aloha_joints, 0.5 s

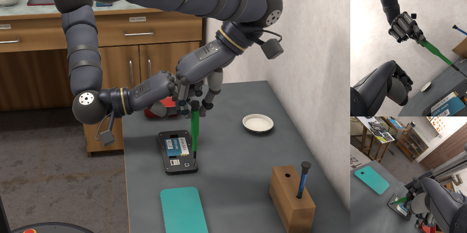R joints 75 16 -103 58 105 -102 -157, 497 -149 1021, -5 5 -100, -95 -32 3, 2, tips 16 37 124, 16 62 125, 7 45 63, -10 43 56, -22 42 51. L joints 21 -2 -84 60 -76 -89 106, 490 -36 961, 83 26 -49, -51 2 -86, 0, tips 21 -44 81, 17 -48 124, 6 -44 74, -10 -40 66, -23 -38 60. Torso joints 920. Base. Camera 509 -868 1489, -6 83 -56, 100 7 -1
[0.360, -0.036, -1.465, 1.045, -1.328, -1.546, 1.849, 0.00, 0.021, -0.044, 0.081, 0.017, -0.048, 0.124, 0.006, -0.044, 0.074, -0.010, -0.040, 0.066, -0.023, -0.038, 0.060, 1.306, 0.278, -1.796, 1.004, 1.836, -1.781, -2.747, 0.02, 0.016, 0.037, 0.124, 0.016, 0.062, 0.125, 0.007, 0.045, 0.063, -0.010, 0.043, 0.056, -0.022, 0.042, 0.051, 0.920, 0.000, 0.000, 0.000]

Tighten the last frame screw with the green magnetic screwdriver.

[0.360, -0.036, -1.465, 1.045, -1.328, -1.546, 1.849, 0.00, 0.021, -0.044, 0.081, 0.017, -0.048, 0.125, 0.006, -0.044, 0.075, -0.010, -0.040, 0.066, -0.023, -0.038, 0.060, 1.306, 0.279, -1.796, 1.005, 1.836, -1.781, -2.747, 0.00, 0.016, 0.046, 0.121, 0.017, 0.052, 0.122, 0.007, 0.045, 0.063, -0.010, 0.042, 0.056, -0.021, 0.041, 0.051, 0.920, 0.000, 0.000, 0.000]
